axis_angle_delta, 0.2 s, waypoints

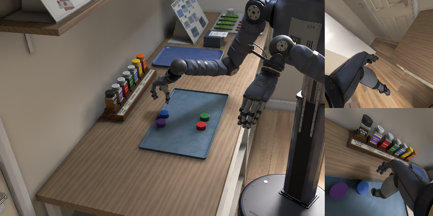R 404 -523 945, 0 -1 -100, 7 -100 1, 56, tips 15 12 124, 24 82 125, 7 82 125, -10 40 66, -21 39 60. L 565 84 1205, 0 0 -100, -100 0 0, 96, tips 15 12 123, 21 -106 124, 4 -106 125, -13 -107 122, -28 -104 102. Base. Camera 1422 618 1882, -56 -63 -54, -71 70 -7

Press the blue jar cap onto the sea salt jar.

right position: 1.1 2.2 -1.3; rotation: 0.97 -0.21 0.10 0.2; gripper: 5.5; thumb: 0.0 0.0 0.0; index: 0.0 0.0 0.0; middle: 0.0 0.0 0.0; ring: 0.0 0.0 0.0; little: 0.0 0.0 0.0
left position: 0.0 0.0 0.0
base: 0.0 0.0 0.0
